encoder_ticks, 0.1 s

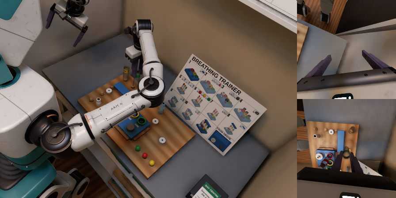R joints 103 27 -95 71 -80 94 -29, 562 -170 187, 1 0 -100, 96 -29 1, 29. L joints 139 8 -137 82 -47 95 -116, 455 194 271, -12 44 -89, -30 84 45, 128. Torso joints 333. Base. Camera -121 -554 993, 57 25 -78, 55 -82 14
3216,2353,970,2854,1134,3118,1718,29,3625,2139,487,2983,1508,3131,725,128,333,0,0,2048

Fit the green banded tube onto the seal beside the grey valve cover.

3233,2465,962,2993,1146,3120,1746,15,3624,2139,486,2986,1507,3128,726,128,335,0,0,2048
